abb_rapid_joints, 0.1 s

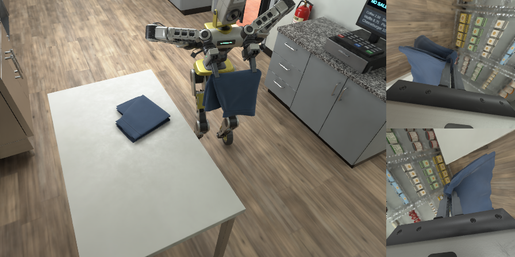R joints 136 53 -108 119 -103 67 -24, 500 -180 1164, 79 10 -61, -61 -3 -79, 7. L joints 150 14 -120 107 -91 59 3, 491 22 1164, 79 -2 -61, 61 3 79, 5. Torso joints 368. Base. Camera 1567 -566 1937, -68 18 -72, 22 97 3
T_ROB_R: MoveAbsJ [135.9,52.7,-108.2,118.5,-102.9,66.5,-23.7], vmax, fine, tool0;
T_ROB_R: g_MoveTo 7.1;
T_ROB_L: MoveAbsJ [149.7,14.0,-120.5,107.3,-91.3,59.4,3.1], vmax, fine, tool0;
T_ROB_L: g_MoveTo 4.8;
Set_torso [368.0];
Set_base [0.0,0.0,0.0];

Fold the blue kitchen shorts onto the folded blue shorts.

T_ROB_R: MoveAbsJ [136.1,52.9,-108.3,118.7,-103.2,67.3,-22.9], vmax, fine, tool0;
T_ROB_L: MoveAbsJ [149.8,13.8,-120.5,107.3,-91.2,59.9,3.5], vmax, fine, tool0;
T_ROB_L: g_MoveTo 0.0;
Set_base [0.3,0.0,-4.5];
